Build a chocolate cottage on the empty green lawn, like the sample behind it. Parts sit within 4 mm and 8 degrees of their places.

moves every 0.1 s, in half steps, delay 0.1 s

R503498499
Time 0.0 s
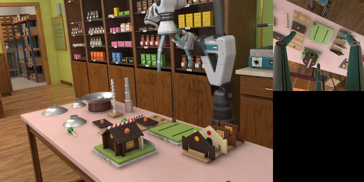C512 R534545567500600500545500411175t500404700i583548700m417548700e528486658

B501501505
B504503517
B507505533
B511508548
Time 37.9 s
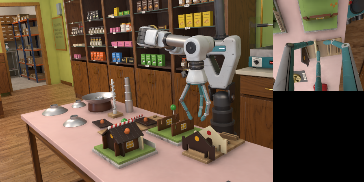C512 R557594526499600502600500505042t500473700i524514700m476514699e515511606

R535480427496420499500e561518452
R535480429496420499500e565516453
R531492441498430499500
R524512457498450499500
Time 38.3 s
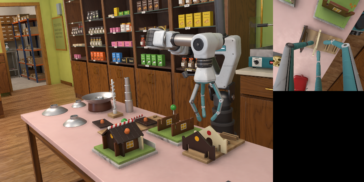C512 R563591513500600501588500548042t500473700i524514700m476514699e525514598

R514522477498470499500
R507516490
hold
hold
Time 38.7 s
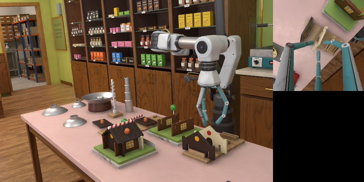C512 R565593509500600500578499563042t500473700i524514700m476514699e530517595

hold
hold
R499520504
R498540506
R498558506
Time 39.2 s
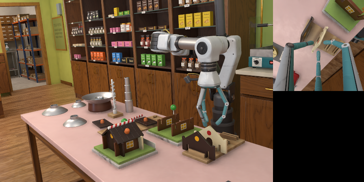C512 R565595509500600500578500563042t500473700i524514700m476514699e530518595

R499556504e497528497
R501540503
hold
hold
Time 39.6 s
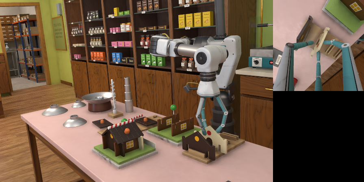C512 R564603510500600500578500563042t500473700i524514700m476514699e528522595

hold
hold
Rt500505500i495497500m505497500
Rt500508499
Rt500508499i494497500m505497500
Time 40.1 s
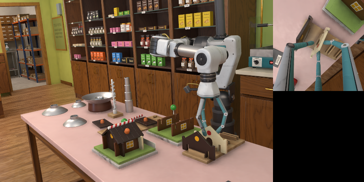C512 R564604510500600500578500563036t500476700i521512700m479512699e528523595

Rt500508499m503499500
Rt500507499m502499500
Rt500507499
Rt500507499
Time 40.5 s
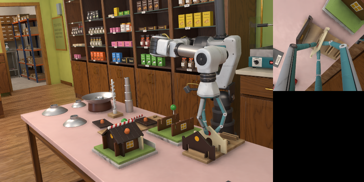C512 R564604510500600500578500563023t500487698i517510700m482510699e528523595

Rt500507499
Rt500507499
Rt500507498i500499500
Ri500498500m500498501
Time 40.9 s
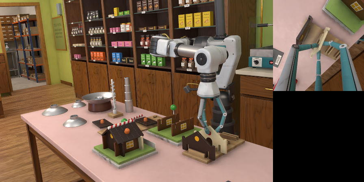C512 R564604510500600500578500563019t500493698i517511700m483511699e528523595

Ri501496499m500496500
Ri500494499m501495500
Ri500493498m501493499
R502486501i500493499m501493499
R502462501
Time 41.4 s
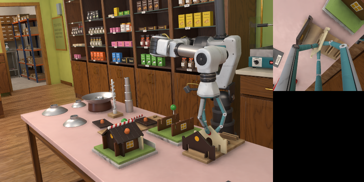C512 R564604510500600500578500563019t500493698i518510699m483510700e528523595

R499432510
R495402528
R488398557500502500500e456442539
R476414591e428442561
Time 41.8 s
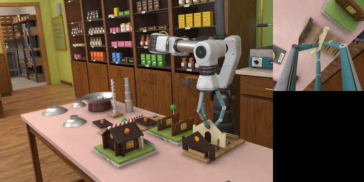C512 R564596511500600500578500563019t500492698i518509699m483509700e527518596

R468440616503504499500e410452581
R462460633503504499500e402464593
R461470639503506499500e404472600
R462474641e411478602
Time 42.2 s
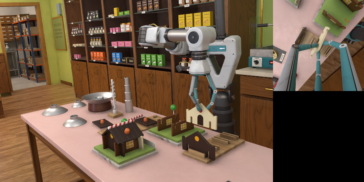C512 R559584527500600500579500562019t500492698i518509699m483509700e514509608

R464476640503504499500e419482605
R465478638503504499500e426484609
R467484632503504499500e432492609
R467500624503504499500e442502599
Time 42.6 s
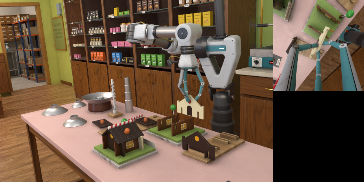C512 R552580550501600500580499560019t500492698i518509699m483509700e499505626

R476520595e455512578
R486540557
R497544524
R502530507
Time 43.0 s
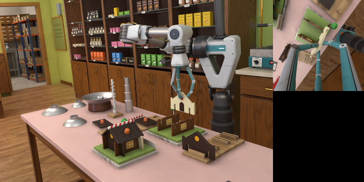C512 R547582567502600500581499558019t500492698i518509699m483509700e491506640

hold
R504502501
hold
hold
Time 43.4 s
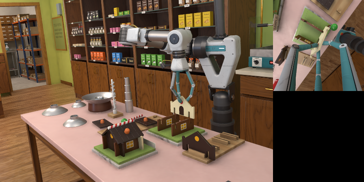C512 R547586568502600501581498558019t500492698i518509699m483509700e490508640

hold
R502506501498502499500
R500516500499504497500
R500530500
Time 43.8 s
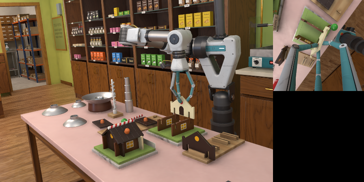C512 R547587568502600501581498558019t500492698i518509699m483509700e490509640

R501534498499502497500
R503534499
R503526499
R504520501
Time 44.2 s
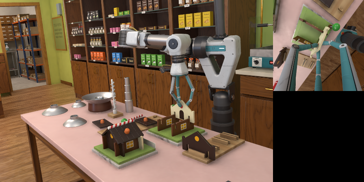C512 R547592568503600500582497557019t500492698i518509699m483509700e489512640

R504518501
R504524501
R502528501e498512499
R502530501
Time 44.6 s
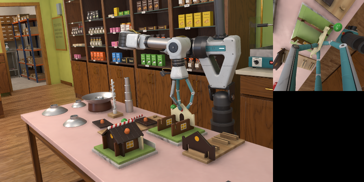C512 R547596568504600500582497557019t500492698i518509699m483509700e489515640

R502526501
R504518501
hold
hold
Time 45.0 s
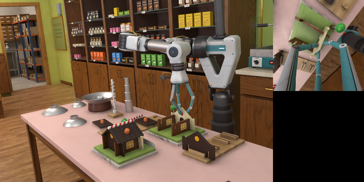C512 R547601568504600500582497557019t500492698i518509699m483509700e488516640

hold
R503498499t500505498i500501500m500501499
Rt500502499m500501500
Rt500499500i501500500m499500500
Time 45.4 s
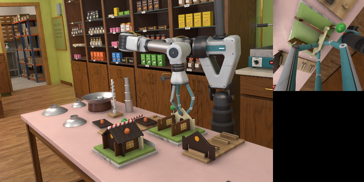C512 R547601568504600500582497557019t500493698i518510699m483511700e488517639

Rt500498500
Rt500497500i502500500m498499500
Rt500497500i503501500m497500500
Rt500492501i505503500m495502500
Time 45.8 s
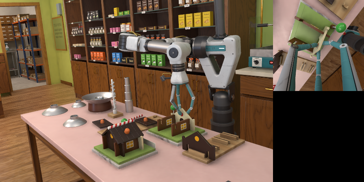C512 R547601568504600500582497557023t500490698i519510699m481511700e488517639

Rt500485501i508505500m492505500
Rt500487501i505504500m495503500
Rt500492501i501501500m499501500
R502492501i498499500m502499500
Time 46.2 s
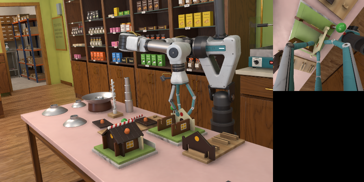C512 R547601568504600500582497557044t500475699i526515700m474514700e488517639

R502474501
R503450499
R504422487i499500500
R506410468
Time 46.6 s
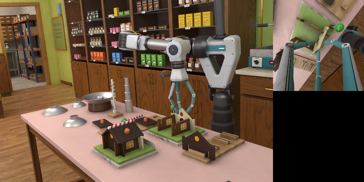C512 R547597568504600500582497557042t500473700i524514700m476513700e489515640

R507428431499498502500e530464457
R508460400501496503500e544482426
R509486377501496503500e554498408
R508500368501496503500e560510402
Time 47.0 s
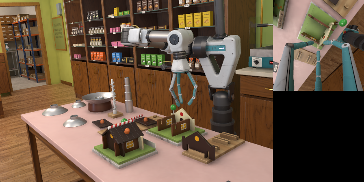C512 R547586556503600500582498558042t500473700i524514699m476513700e493509634

R508504366499496502500e564518405
R508506366497496503500e569518406
R509506364497496503500e577520407
R508506366497496503500e586522407
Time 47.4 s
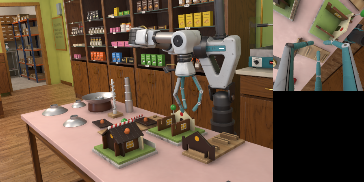C512 R548587534502600501580498560042t500473700i524514699m476513700e504511617

R508506366e596528407
R508506368499496504500e610532409
R507506370e630532407
R507510383497496503500
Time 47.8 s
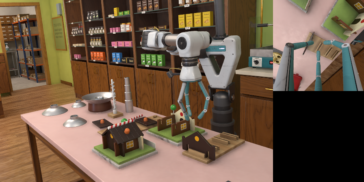C512 R549589512501600501579498561042t500473700i524514699m476513700e520515602

R506520416
R505530451
hold
R500512494
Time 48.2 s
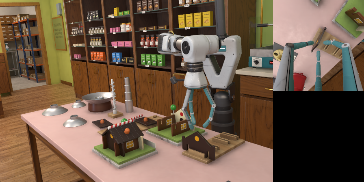C512 R550592498500600501578499562042t500473700i524514699m476513700e538520590

hold
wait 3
R503498503
R503502503
R503512503
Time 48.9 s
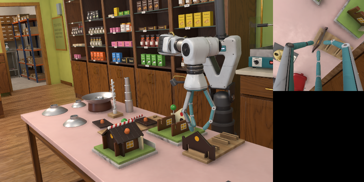C512 R550593498500600500578500562042t500473700i524514699m476513700e538522590

R501526503
R501538503
R501546503
R503544503
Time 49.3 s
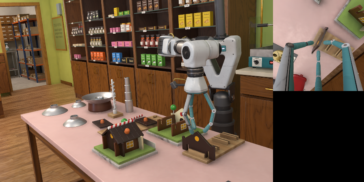C512 R550597498500600500578500562042t500473700i524514699m476513700e538523590

R503538503
R503522503
hold
hold
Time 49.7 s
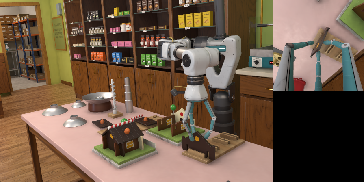C512 R550604498500600500578500562042t500473700i524514699m476513700e537527590

hold
Rt500503501i495497500m506497500
Rt500507499
Rt500508499i495497500m505497500
Rt500508498
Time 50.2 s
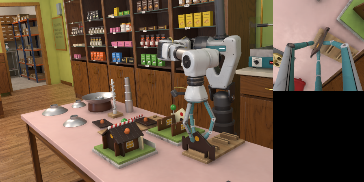C512 R550604498500600500578500562033t500477700i520512699m481511700e537528590

Rt500507499
Rt500506499
Rt500506499
Rt500506499
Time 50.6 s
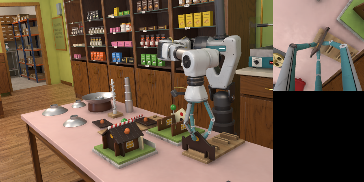C512 R550604498500600500578500562023t500487698i518510699m482510700e537528590

Rt500506499
Rt500506499
Ri499499500m501499499
Rt500505499i499498500
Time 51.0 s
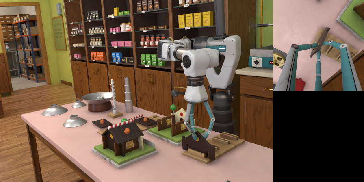C512 R550604498500600500578500562020t500493697i518511700m483511700e537528590

Rt500506499i499496500m501497498
Ri499495499m500496498
R501486503i498494499m501495499e513490493
R501462503i498493499m501494500e513478493
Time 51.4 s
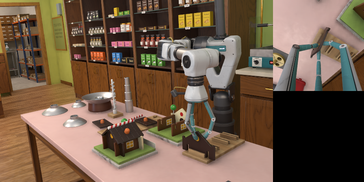C512 R550604498500600500578500562019t500494698i517511700m482511699e537528590

R498430512e497462501
R493404529500500500500e474446517
R481398555
R468414588502502501500
